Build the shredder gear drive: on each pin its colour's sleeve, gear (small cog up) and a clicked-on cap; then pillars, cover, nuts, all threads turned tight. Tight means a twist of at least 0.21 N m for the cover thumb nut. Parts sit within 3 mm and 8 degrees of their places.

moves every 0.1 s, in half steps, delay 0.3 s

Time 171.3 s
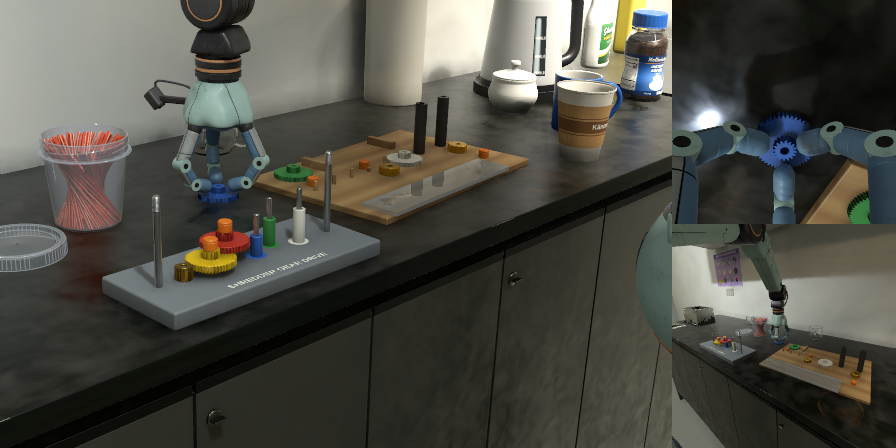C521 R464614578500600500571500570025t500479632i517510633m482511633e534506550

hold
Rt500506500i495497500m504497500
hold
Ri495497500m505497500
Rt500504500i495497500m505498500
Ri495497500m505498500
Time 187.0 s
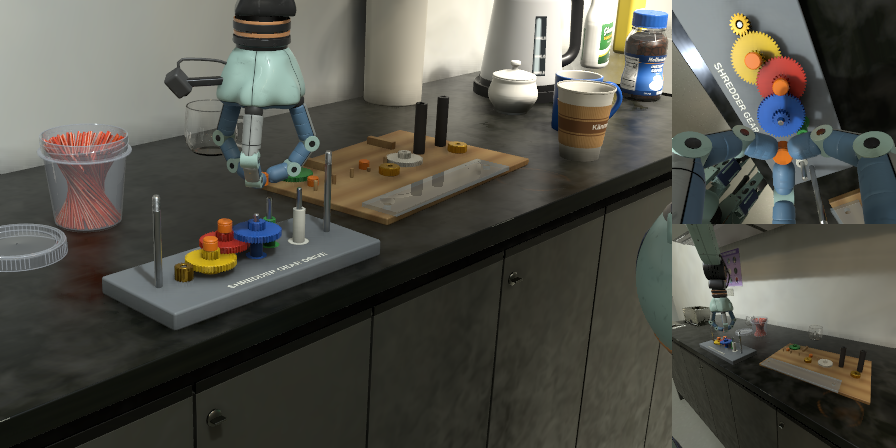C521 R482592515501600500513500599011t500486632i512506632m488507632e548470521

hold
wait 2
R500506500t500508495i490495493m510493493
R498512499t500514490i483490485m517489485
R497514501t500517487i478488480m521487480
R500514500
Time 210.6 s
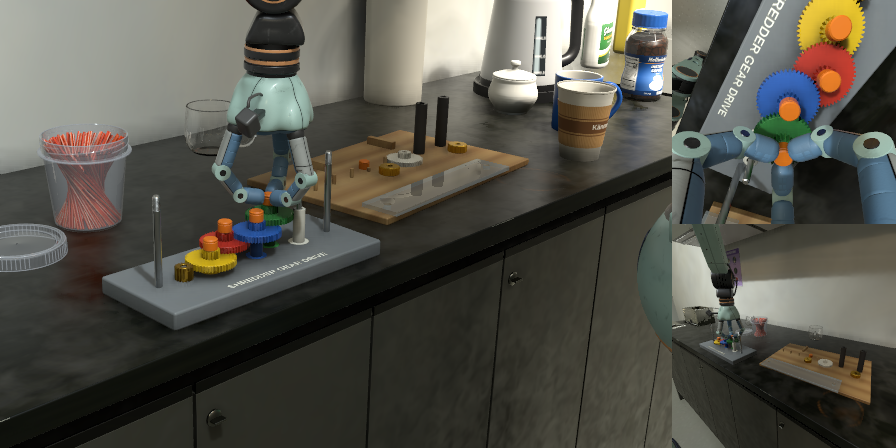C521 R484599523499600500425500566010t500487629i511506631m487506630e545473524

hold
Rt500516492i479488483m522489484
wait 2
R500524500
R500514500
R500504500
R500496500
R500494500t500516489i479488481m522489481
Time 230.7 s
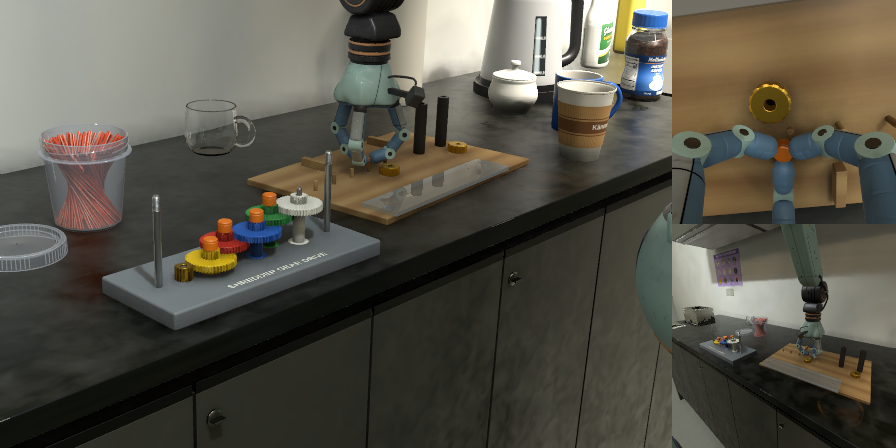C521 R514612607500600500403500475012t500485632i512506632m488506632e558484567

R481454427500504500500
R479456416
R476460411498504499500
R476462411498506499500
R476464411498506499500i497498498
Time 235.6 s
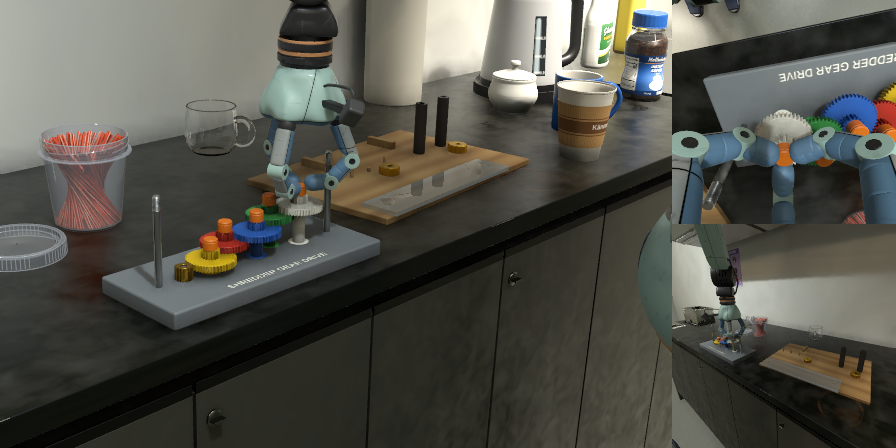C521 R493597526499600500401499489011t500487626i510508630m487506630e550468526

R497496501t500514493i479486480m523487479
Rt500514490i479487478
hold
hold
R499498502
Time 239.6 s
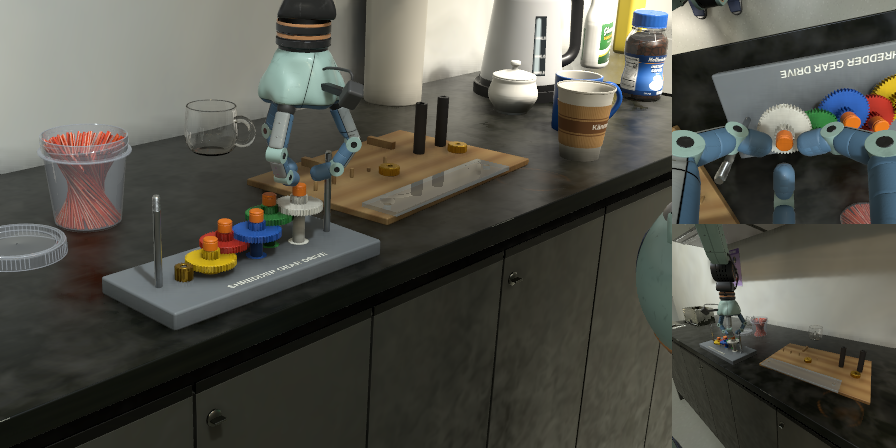C521 R493593526500600499401500489023t500481632i517510633m483510633e553466526

Rt500504500i495497500m505497500
Rt500504500i495497500m505497500
Rt500505499i495497499m505497499
Rt500505500i495497500m505497500
Rt500505500
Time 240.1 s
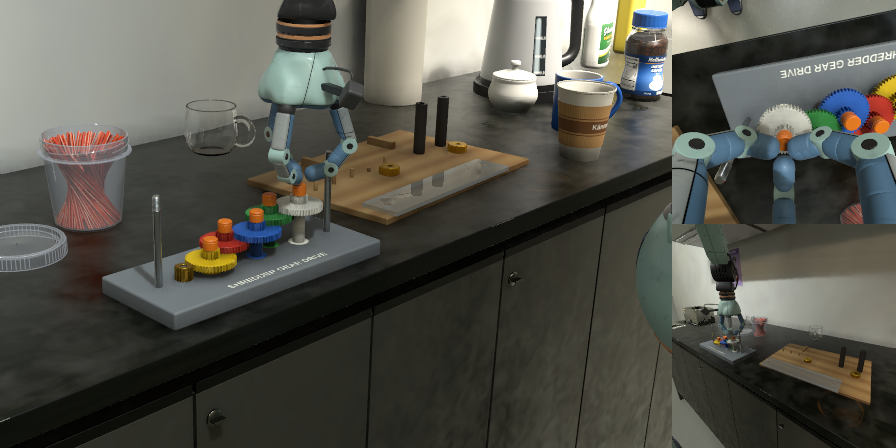C521 R493593526500600499401500489007t500488633i510506633m491505633e553466526

Rt500503500i498499499m501500499
R500502500t500503498i495497496m505497496
R500506500t500503497i494497496m506497496
R500510500
R500512500t500503498
R500514500
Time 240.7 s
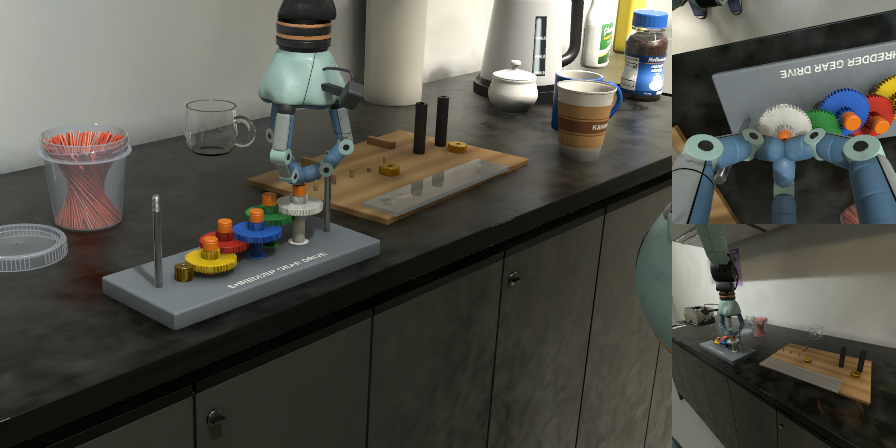C521 R493593526500600499401500489000t500492634i507504634m493504634e552466526

R500520500
R502526501t500506496i491495494m509495494
R502532501t500513492i482491486m517491486
R502536501t500518486i476487476m524487476
R501540503i475487477
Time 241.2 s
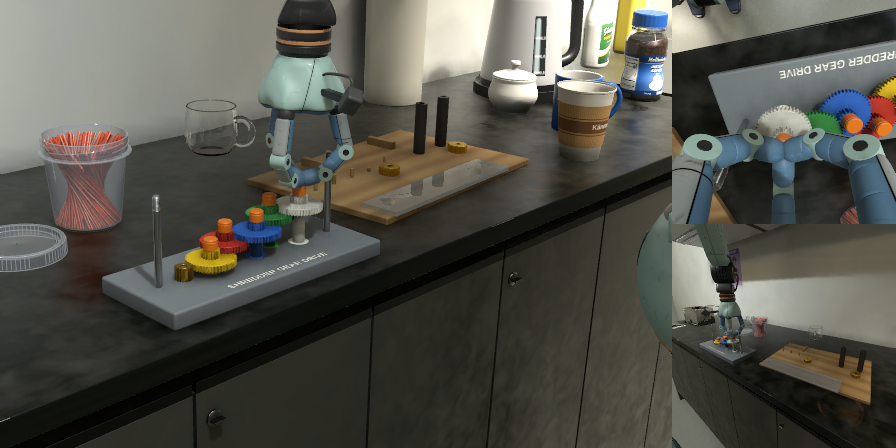C521 R492595526499600499401499489000t500492632i506503633m494503633e551467526

R501540503
hold
hold
hold
R501524503
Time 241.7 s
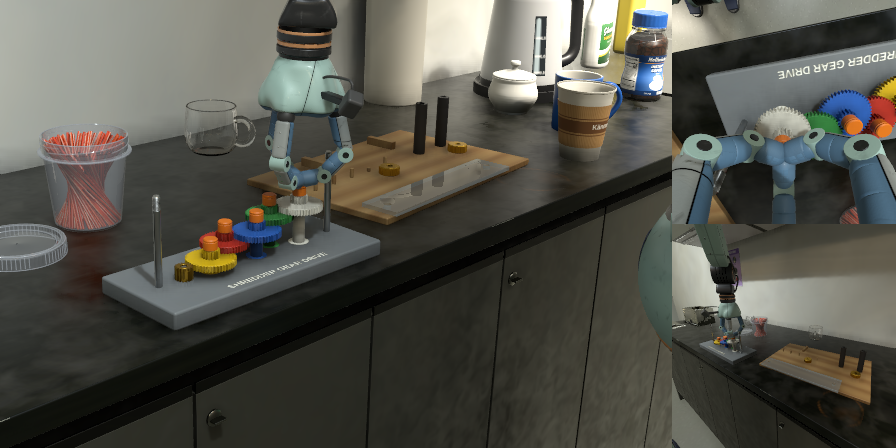C521 R492595526498600499401498489000t500494630i506503631m495503630e551467526

R501510503
R501500503
R503494503
R502494501t500518486i476487476m524487476
R500496500i476487475
hold
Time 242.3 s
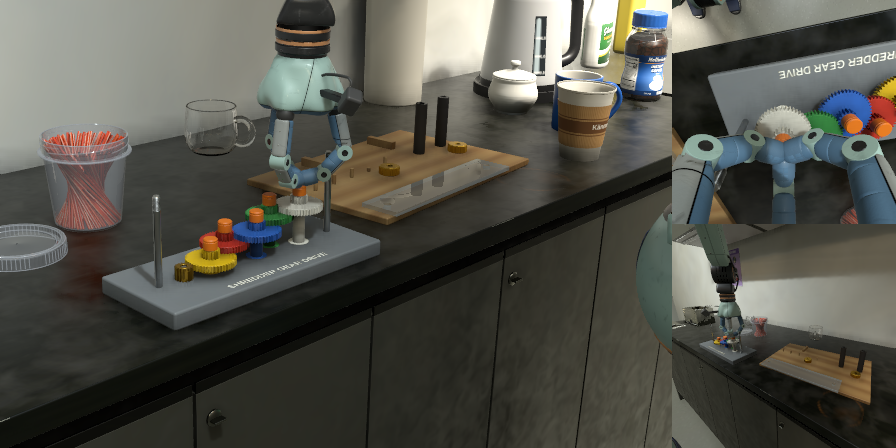C521 R492594526500600499401500489000t500494632i506502632m495503632e552467526

Rm524486475
Rt500517485m523487475
Rt500510490i483491483m516491483
Rt500497498i499500495m501500495
Rt500487501i510507500m489507500
Rt500487501i512508501m487508501
Rt500490502m490507502
Ri505503501m495503501
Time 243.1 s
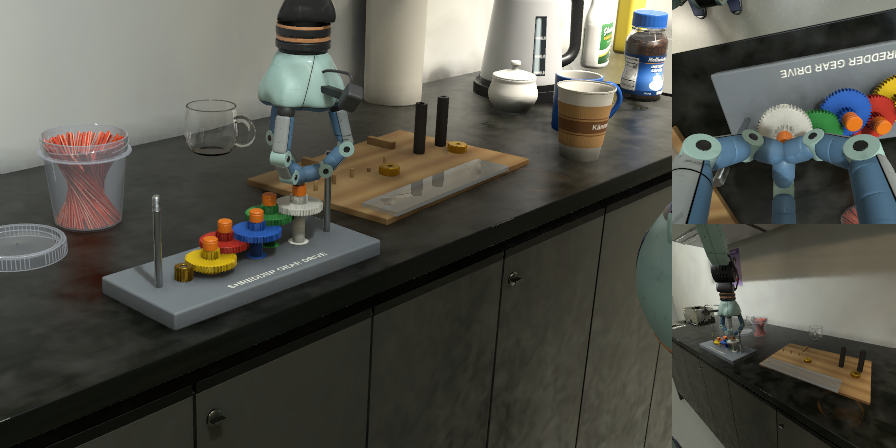C521 R493594527500600500401500489000t500492630i507503631m494503631e552467526

hold
hold
R500508500t500501500m500499500
R500514500
R500514500
R500512500
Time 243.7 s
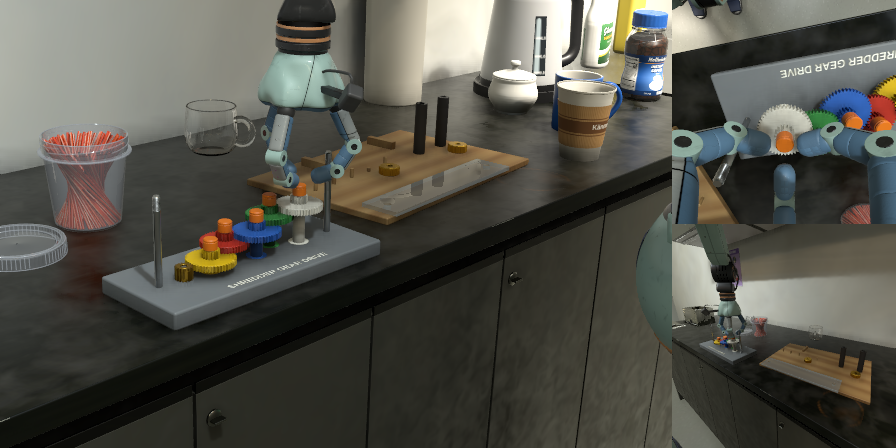C521 R493594527500600499401500489024t500480633i517510633m483510632e552467526

hold
hold
hold
Rt500505500i496497500m504498500
hold
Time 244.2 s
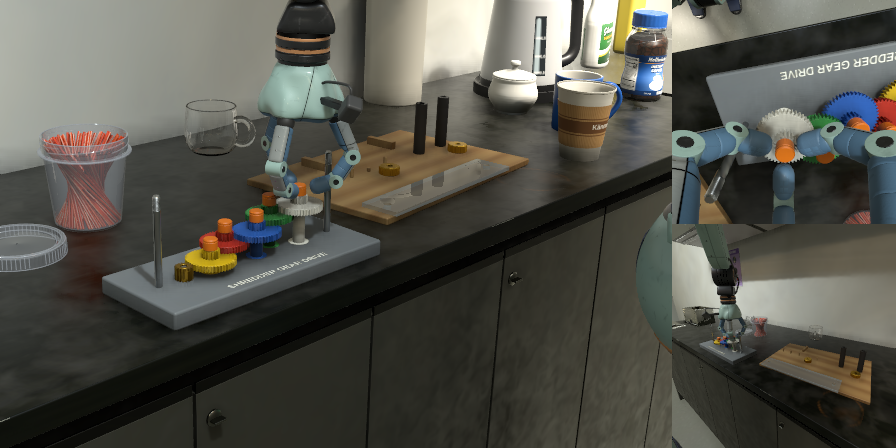C521 R493597527500600499401500489023t500481633i517510633m483510632e550468526

Rt500504500i496497500m504498500
Rt500504500i495497500m504498500
Rt500499500i499500500m504498500
Ri500500499m504498500
Rt500502499i497498498m501499499
Rt500506497i492496495m505497496
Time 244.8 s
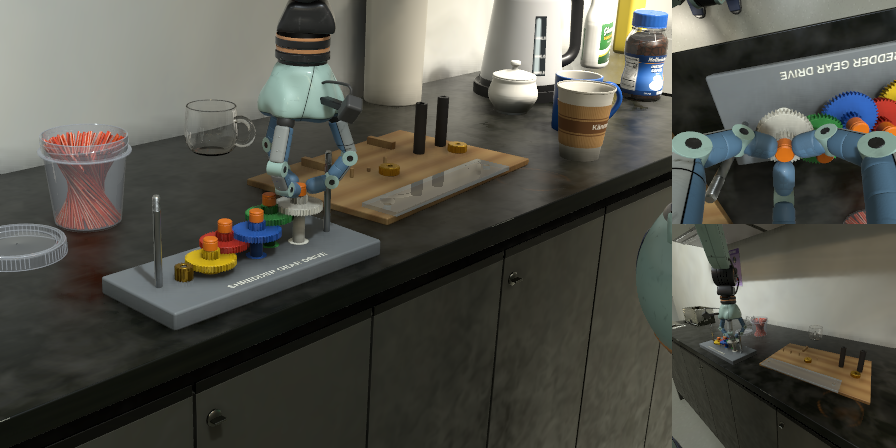C521 R493597527500600499401500489014t500486633i514508633m487507632e550468526

Rt500507496i490494494m507496494
hold
hold
Ri492495495
Rm506497496
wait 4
R500498500
R500496500
R500496500
hold
Rt500506496i491494493m507497496
Rt500507496i489493492m508496495
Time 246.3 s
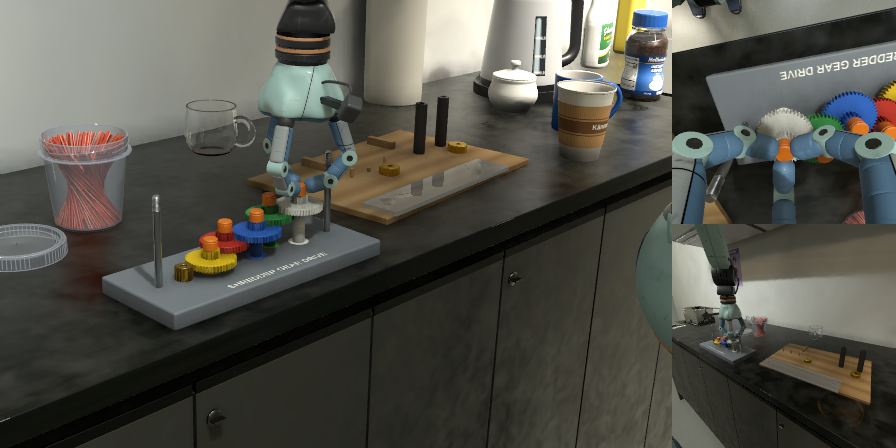C521 R493597527500600499401500489010t500487632i512507633m490506632e551468526

Rt500505497i492495494m506497496
Rt500502499i497498498m502499499
Rt500499500i501501500m499501500
Rt500497500i503502500m497502500
Rt500495500i504502500m496502500
Rt500493500i505503499m494503500
Rt500496500i504502500
Ri502501500
hold
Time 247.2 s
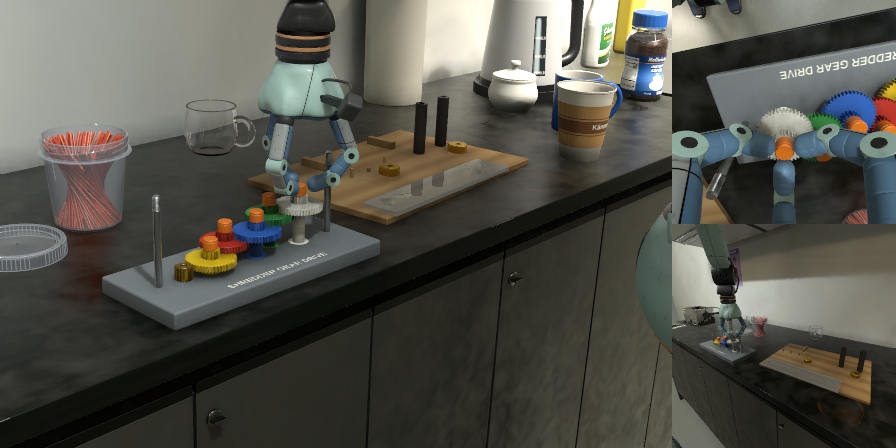C521 R493596527500600499401500489018t500482633i515509633m486508632e551468526

hold
R500498500i500499500
R500486500
R502472501
R506458508
R510446522
R521446547
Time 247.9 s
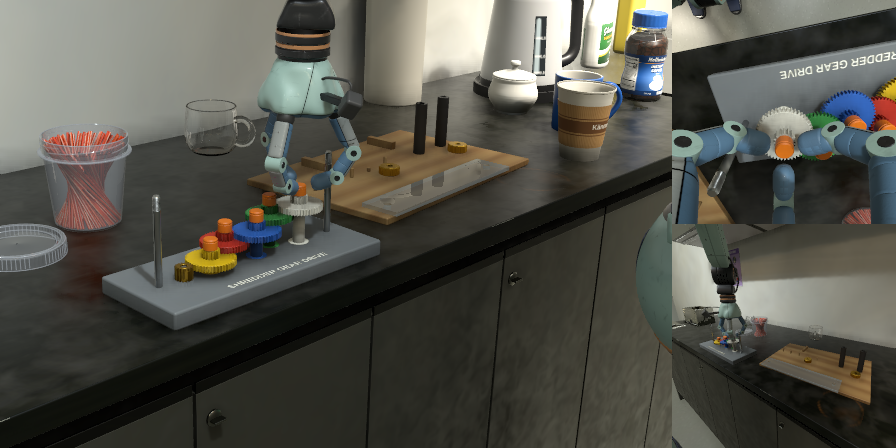C521 R492595527500600499401500489025t500479633i518510633m482510632e551467526

R530454570
R537468587
R541480597
R540490599503500499500
R540498599
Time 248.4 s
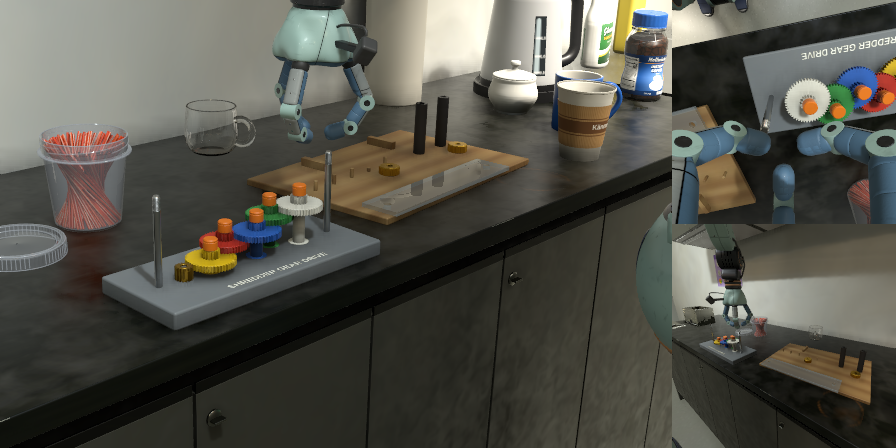C521 R497582536499600499401499489025t500479633i518510633m482510632e561460529

R543502602
R544506600
R542508599
R540510599
R540510599
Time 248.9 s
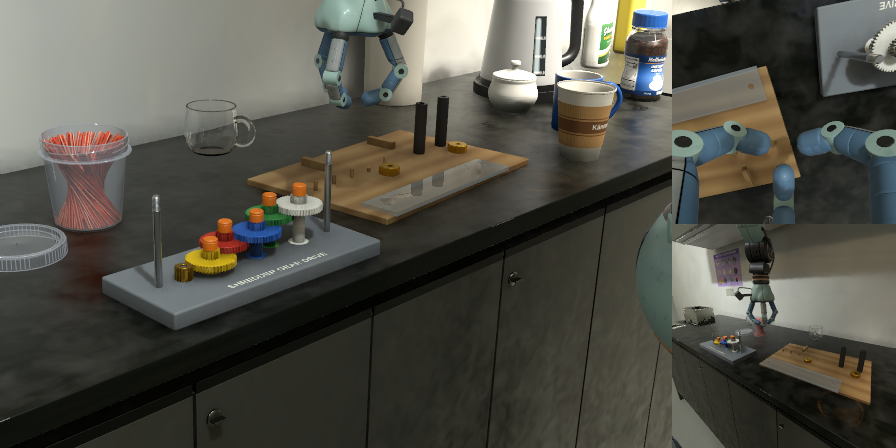C521 R508579563500600499401500489025t500479633i518510633m482510632e568458539

R542512599
R541512597
R542512599
R542514599
R541516597
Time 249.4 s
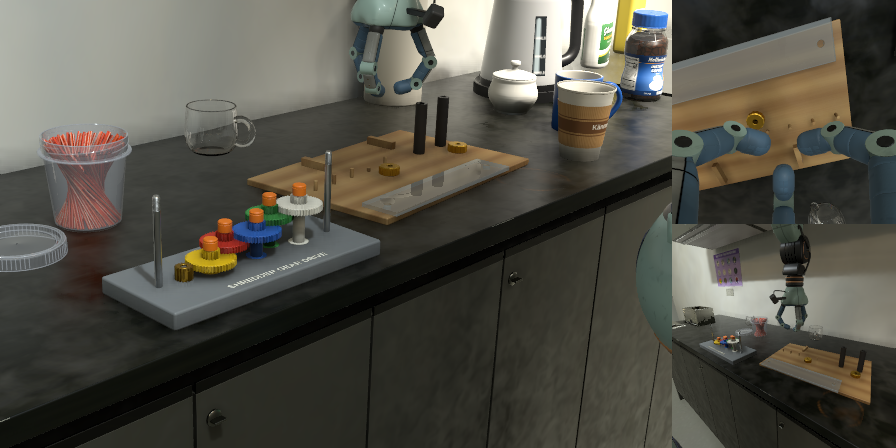C521 R519582591500600499401500489025t500479633i518510633m482510632e571461550

R538518592
R535518580
R527518565
R520518548
R513516531
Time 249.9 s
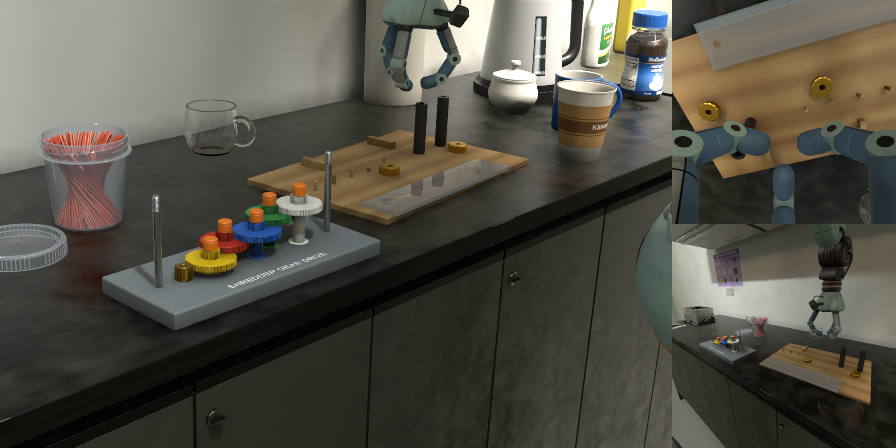C521 R531586618500600499401500489025t500479633i518510633m482510632e573469564

R507514519
hold
R501502503
hold
hold
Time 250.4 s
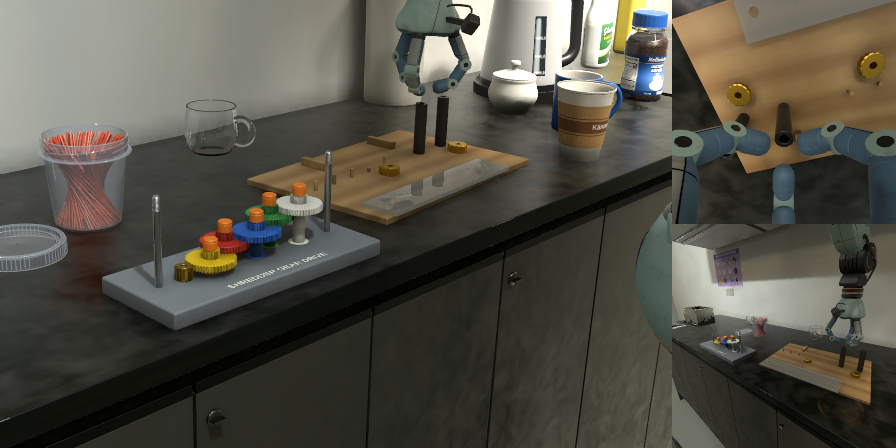C521 R536591630500600499401500489025t500479633i518510633m482510632e574475572

R498506499
R496514499
R496522499
R498526499
R500522500
R500514500
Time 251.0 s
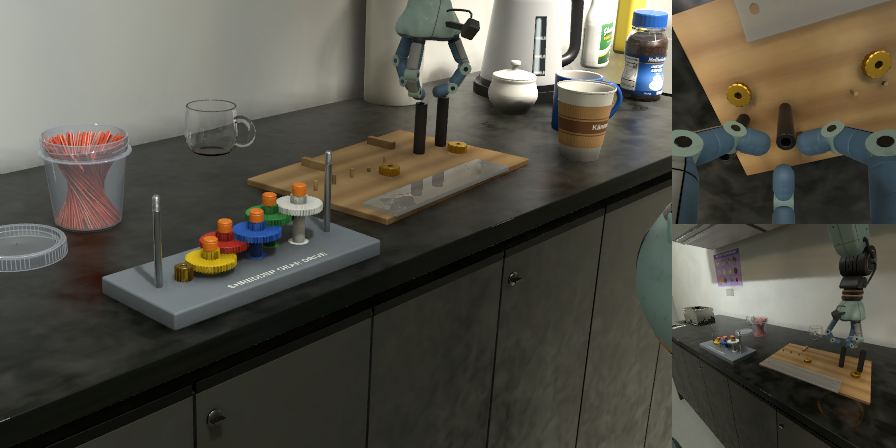C521 R535593630500600500401500489025t500479633i518510633m482510632e573476572

R500510500
R500506500
R500504500
hold
hold
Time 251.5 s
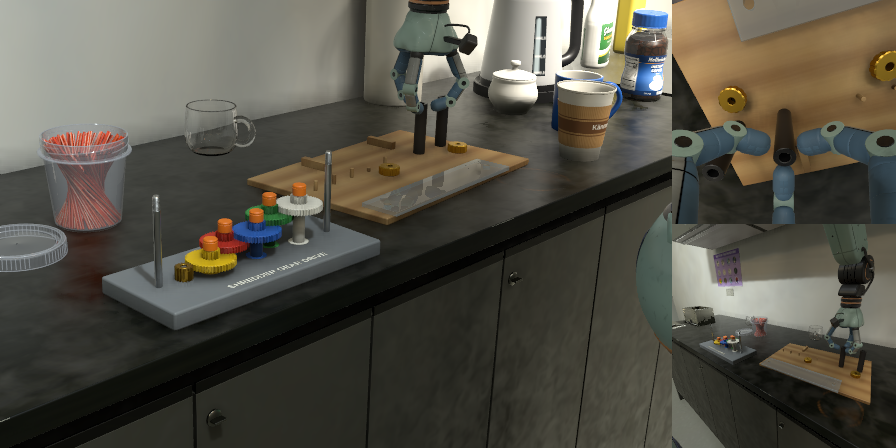C521 R535598630500600500401500489025t500479633i518510633m482510632e572478574

hold
Rt500505500i495498500m504498501
hold
Rt500505500i495498500m504498500
Rt500504500i495497500m505497500
Rt500504500i495497500m505497500
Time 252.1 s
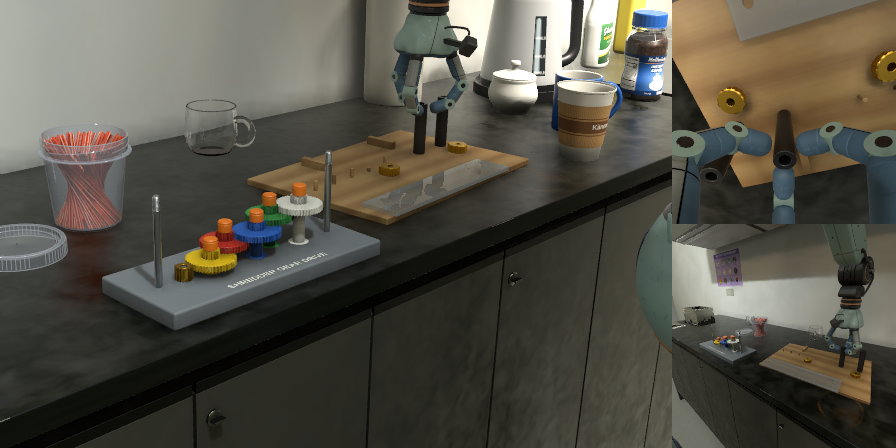C521 R535598630500600500401500489021t500482633i516509633m484509633e572478574

Rt500500499i498498498m503499498
Rt500503496i494497494m506497494
Rt500506495i491495492m509495492
R500496500
R500488500i492496495m508496495
R499476497t500505497
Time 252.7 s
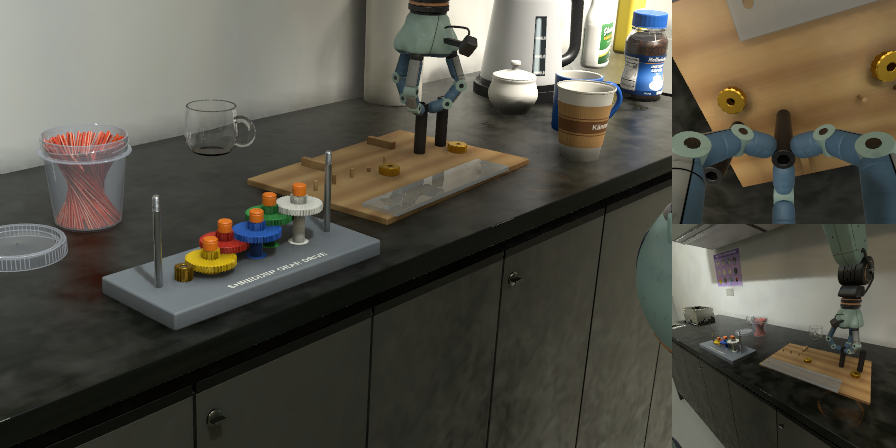C521 R535598630500600500401500489014t500485633i512507633m487507633e572478574

R495462494
R488452479
R477454455
R464460434
R455464423
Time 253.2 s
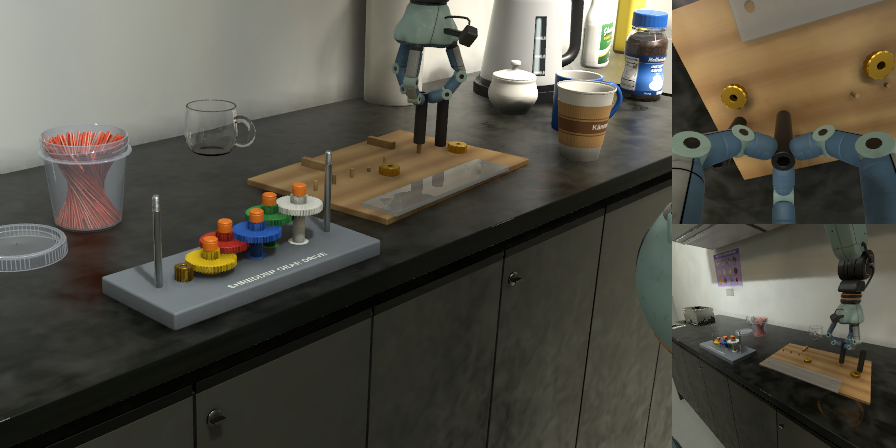C521 R535593629500600500401500489012t500485632i512507632m488507632e573476572

R451470415
R452474413
R452476413
R452480413
R451480411
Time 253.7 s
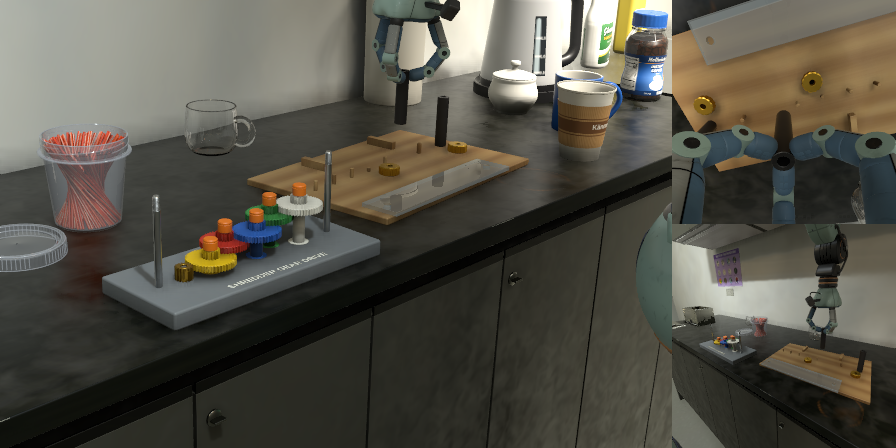C521 R525582611500600500401500489012t500485632i512507632m488507632e572466560

R450482413
R452484413
R452484413
R451482411
R450484413
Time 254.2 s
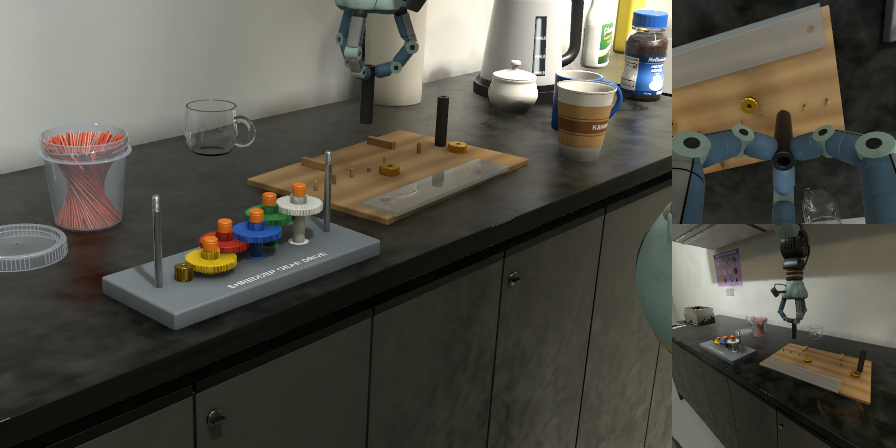C521 R512576587500600501401500489012t500485632i512507632m488507632e569461548

R451484415
R452484413
R451484411
R451484411
R450484413
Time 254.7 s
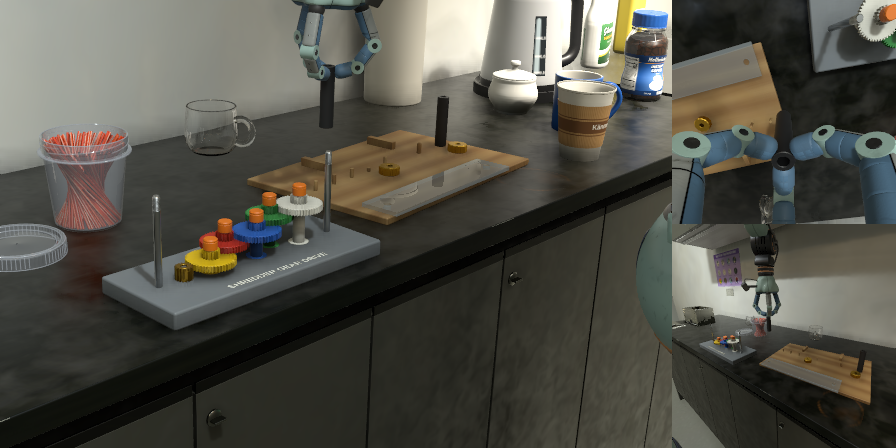C521 R498572563500600501401500489012t500485632i512507632m488507632e566459538

R452484413
R452486413
R450486413
R450484413
R451486411497500501500
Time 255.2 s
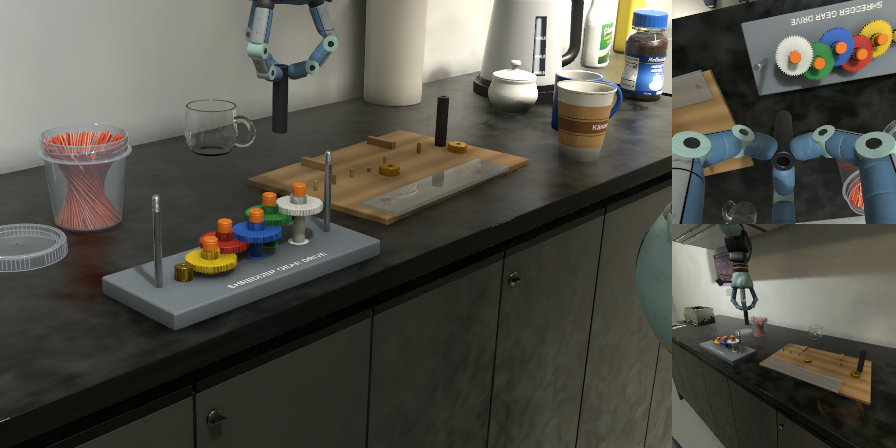C521 R485567539500600501401500489012t500485632i512507632m488507632e560461529

R451488411
R452488413m507495495
R453490416
R455494423
R462498433
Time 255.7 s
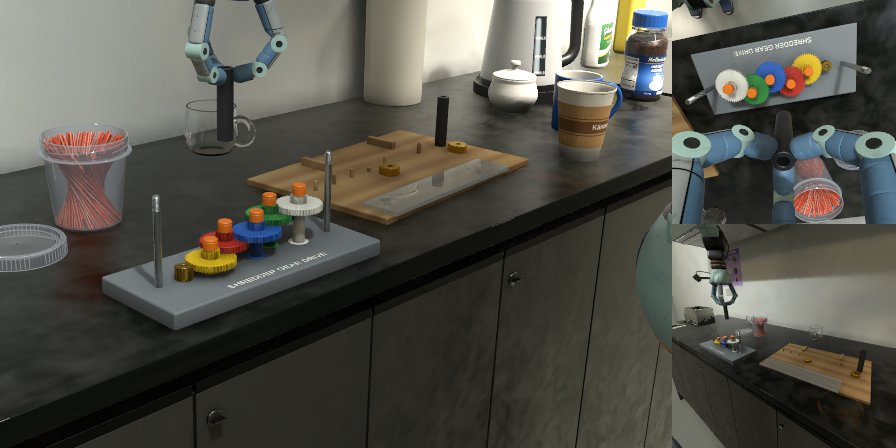C521 R471564514500600500401500489012t500485632i512507632m488507632e551466519

R471502447
R479504462
R486508477
R493508489
R497506495
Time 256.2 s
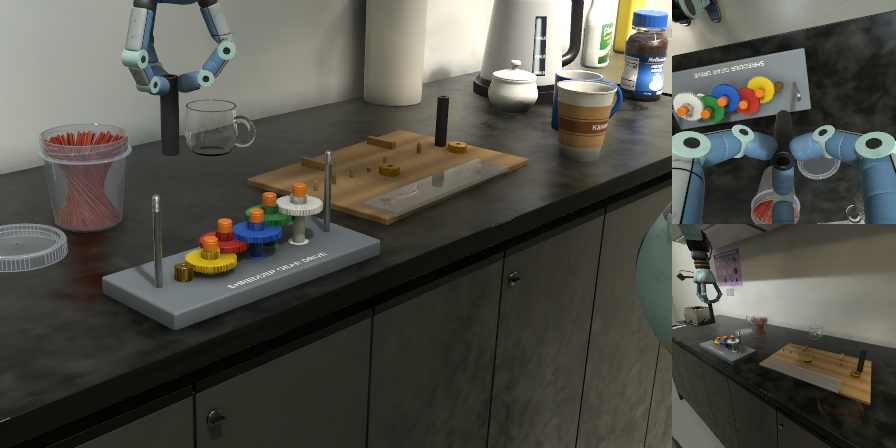C521 R461562495500600500401500489012t500485632i512507632m487506632e543474510

hold
hold
hold
R500504500
R498512499499500497500
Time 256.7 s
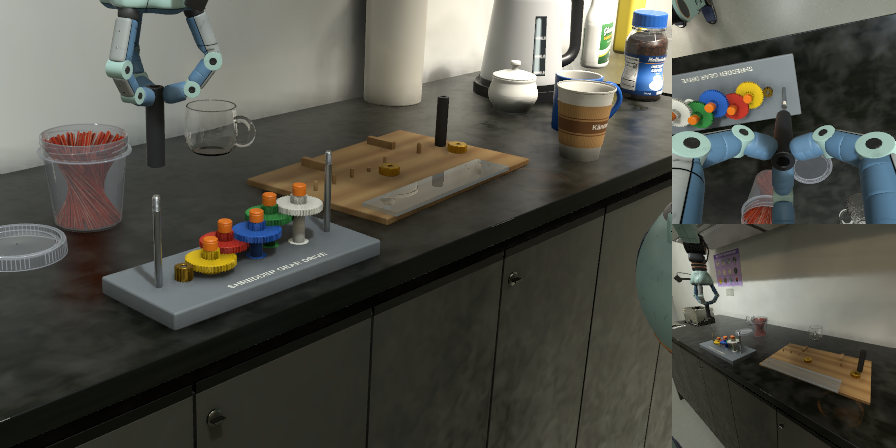C521 R458564491500600500401500489012t500485632i512507632m487506632e541477508

R498518499i493495495
R497520501
R500520500
R500520500
R500516500
R500512500
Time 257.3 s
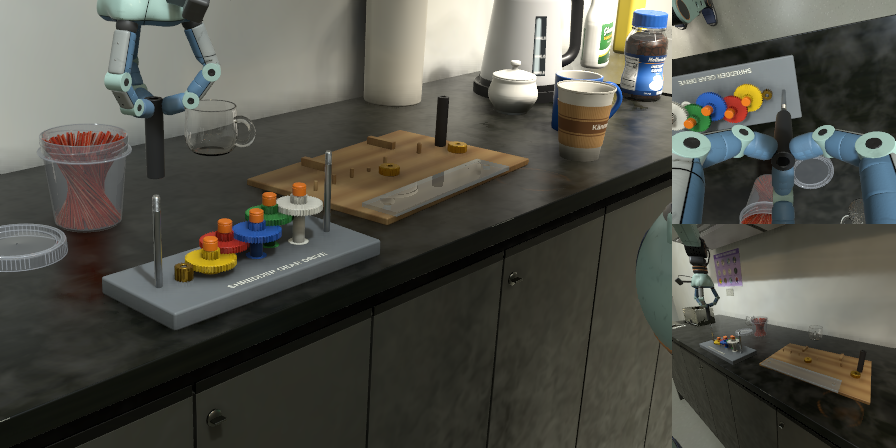C521 R458567491501600499401501489012t500485632i512507632m487506632e540479508

R500510500
R500510500
R500512500
R500516500
R500524500
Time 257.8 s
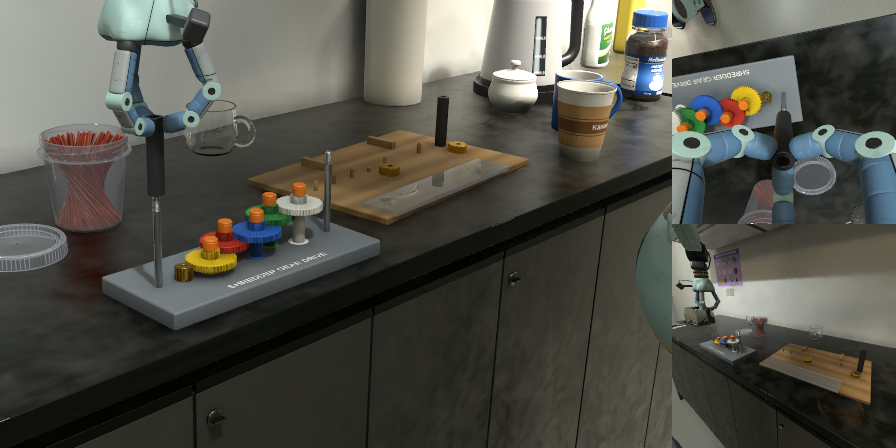C521 R458571491501600499401501489012t500485632i512507632m487506632e539480508

R498532499
R498540499
R500544500
R500548500
R500550500
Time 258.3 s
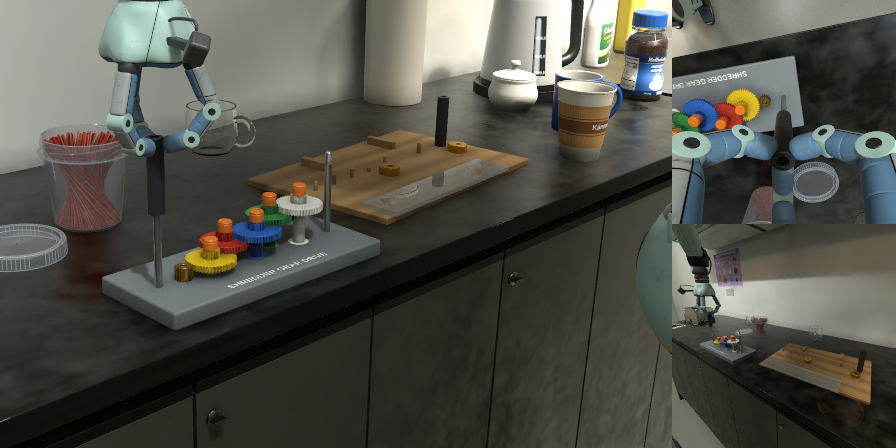C521 R458577491501600499401501489012t500485632i512507632m487506632e537482507

R500546500
R500542500
R500532500
R500524500
R500516500
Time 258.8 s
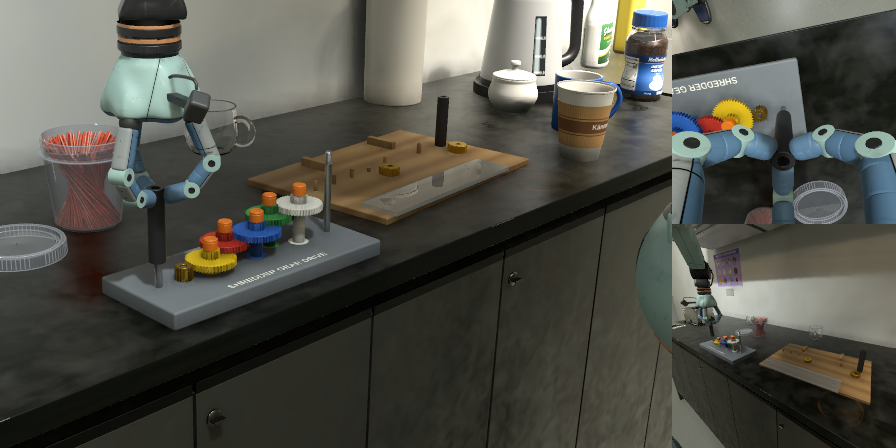C521 R458590491501600499401501489012t500485632i512507632m487506632e534488507

R500508500
hold
hold
Rt500503499i496498498m504498498
Rt500499500i499500500m501500500
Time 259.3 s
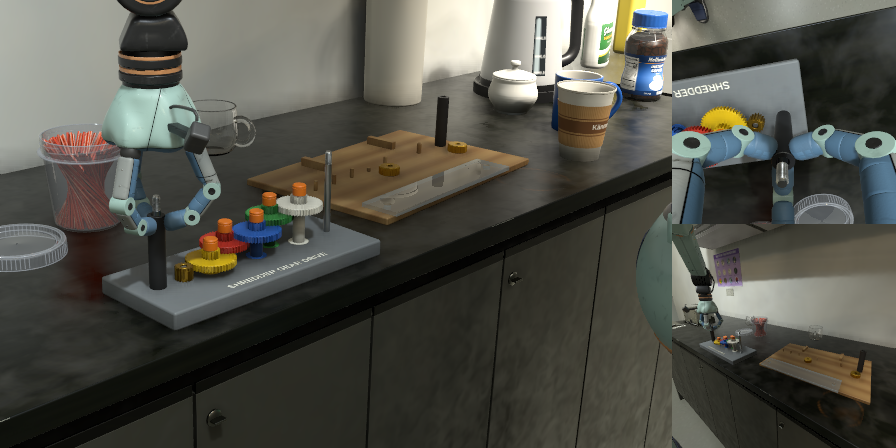C521 R458596491501600499401501489012t500485632i512507632m487506632e532490507

Rt500498500i502501500m498501500
Rt500496500i504502500m496502500
Rt500496500
Ri503502500
Rt500499500m498501500
Rm499501500
Ri501501500m499501500
hold
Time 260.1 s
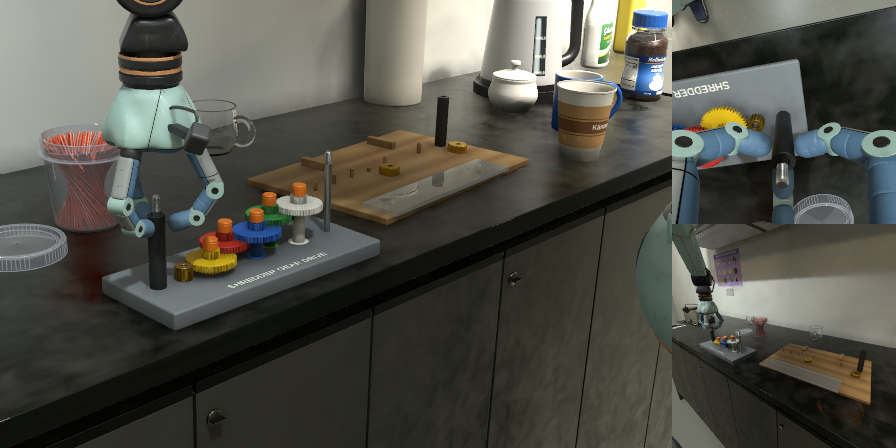C521 R458596491501600499401501489022t500480632i516509632m483509632e532490507

R500494500
R500482500
R500464500
R500448500
R511446518
R528456549
R542470572
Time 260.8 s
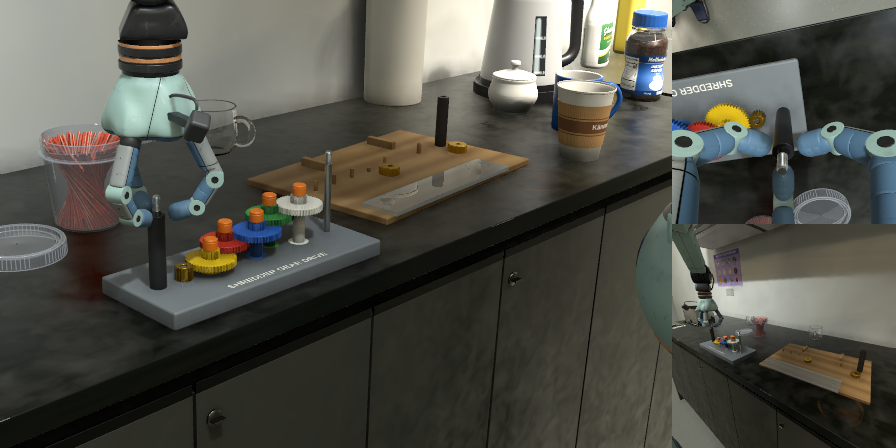C521 R458592491501600499401501489024t500480632i517510632m482510632e533488507

R549484583
R551492590
R552496592501498498500
R553498590
R552498588
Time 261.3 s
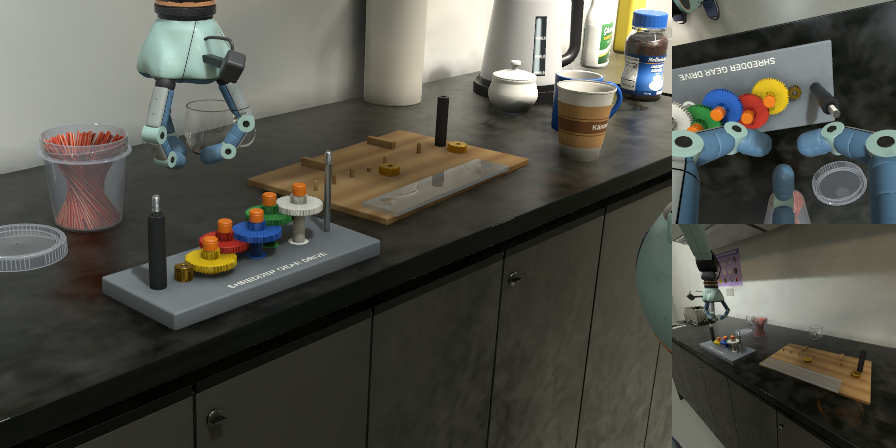C521 R466582505500600499401500489024t500480632i518510632m482510632e542476515

R551500590
R553502590
R552502588502500501500
R552500588
R554500588503498499500
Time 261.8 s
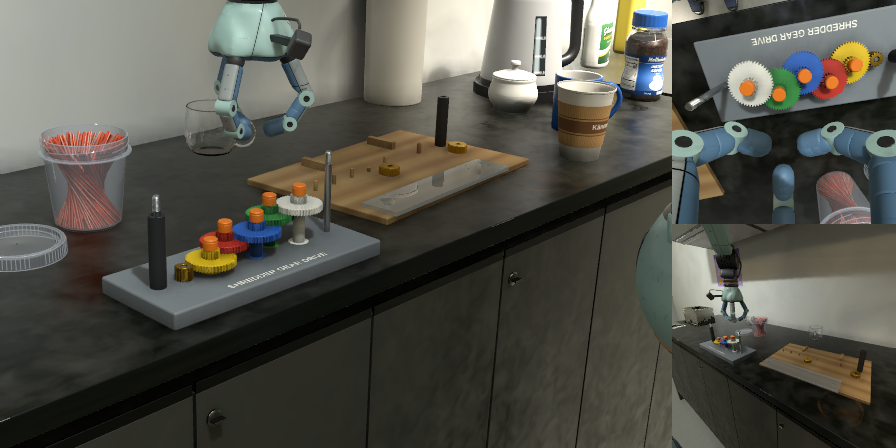C521 R481581530501600499401501488024t500480632i518510632m482510632e551467527

R551502590
R551502590
R553500590
R554500588
R553502590
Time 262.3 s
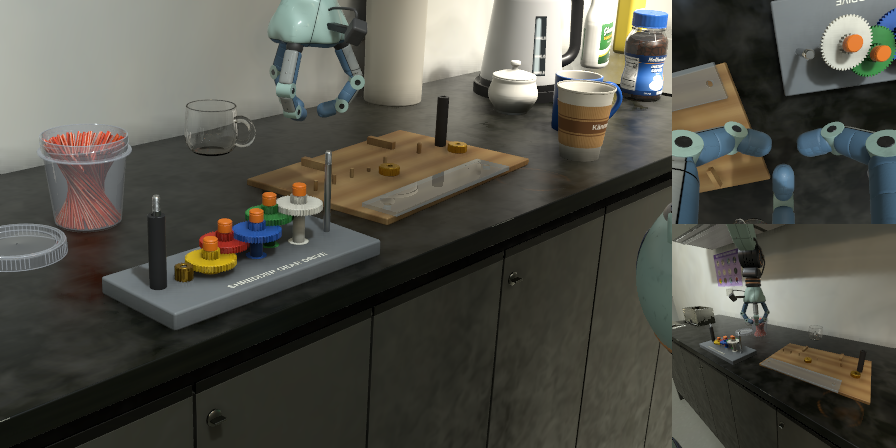C521 R495582555500600499401500487024t500480632i518510632m482510632e560463537

R551502592
R551502590502498501500
R551500590
R551500590
R552502588
